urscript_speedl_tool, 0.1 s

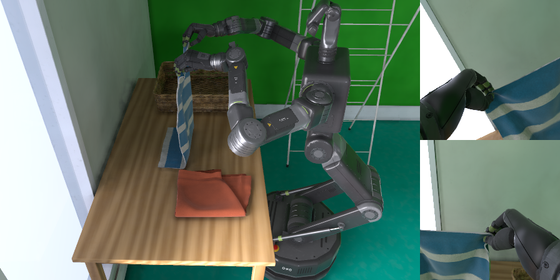R -101 624 1433, -61 60 -51, -78 -55 29, 0, tips 16 38 125, 22 50 126, 3 46 124, -13 47 122, -27 49 110. L -106 623 1204, -63 73 26, 75 66 -3, 0, tips 15 -47 121, 20 -62 126, 4 -58 126, -12 -52 122, -28 -54 109. Base. Camera 1080, 0 62 78, 100 0 0

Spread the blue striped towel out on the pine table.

speedl(in_tool([0.043, 0.109, -0.016, -0.15, 0.02, 0.00]), a=5) # right
rq_move(255) # right
set_thumb([0.000, 0.000, 0.000]) # right
set_index([0.000, 0.000, 0.000]) # right
set_middle([0.000, 0.000, 0.000]) # right
set_ring([0.000, 0.000, 0.000]) # right
set_little([0.000, 0.000, 0.000]) # right
speedl(in_tool([0.001, -0.124, -0.012, 0.23, 0.01, 0.00]), a=5) # left
rq_move(255) # left
set_thumb([0.000, 0.000, 0.000]) # left
set_index([0.000, 0.000, 0.000]) # left
set_middle([0.000, 0.000, 0.000]) # left
set_ring([0.000, 0.000, 0.000]) # left
set_little([0.000, 0.000, 0.000]) # left
set_base([0.000, 0.000, 0.00])
